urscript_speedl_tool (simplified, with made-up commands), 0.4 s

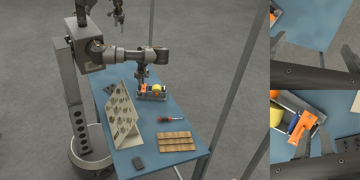R 56 1119 1406, 0 100 0, -78 0 -62, 18. L -123 792 1700, 0 100 0, -43 0 90, 110. Base. Camera 2124, 0 64 76, 100 0 0

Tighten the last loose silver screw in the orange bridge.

right: speedl(in_tool([-0.025, 0.033, -0.075, 0.00, 0.01, 0.00]), a=5)
right: rq_move(116)
left: speedl(in_tool([0.000, 0.000, 0.000, 0.00, 0.00, 0.00]), a=5)
left: rq_move(0)
set_base([0.000, 0.000, 0.000])
